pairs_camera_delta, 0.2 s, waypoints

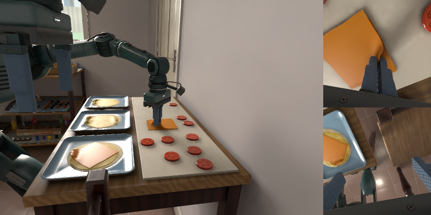R -179 -25 309, -4 95 31, 4 31 -95, 110. L -16 55 729, -2 94 34, -54 27 -80, 3. Base. Camera 310, 3 -95 -31

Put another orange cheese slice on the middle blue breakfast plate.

R: position x=+0 y=+0 z=+0 | L: position x=+7 y=-38 z=-4 rotation rx=-1.1 ry=-0.2 rz=+0.3 grip=-3 | base forward=+0 left=+0 turn_left=+0.0
